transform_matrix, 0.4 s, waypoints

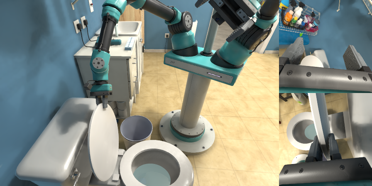R 747 -213 375, 44 41 -80, 57 -82 -11, 18. L 653 188 799, 98 -7 -18, 6 -80 60, 94. Camera 1040 284 868, -60 -52 -61, -64 77 -2
right matrix: 0.698 0.566 0.439 0.747 0.405 -0.817 0.411 -0.213 0.591 -0.109 -0.799 0.375; gripper: 0.018
left matrix: 0.189 0.055 0.980 0.653 0.599 -0.797 -0.071 0.188 0.778 0.601 -0.184 0.799; gripper: 0.094

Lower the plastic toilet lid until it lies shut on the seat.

right matrix: 0.616 0.572 0.541 0.693 0.520 -0.812 0.266 -0.133 0.591 0.118 -0.798 0.377; gripper: 0.033
left matrix: 0.189 0.055 0.980 0.653 0.599 -0.797 -0.071 0.189 0.778 0.601 -0.184 0.799
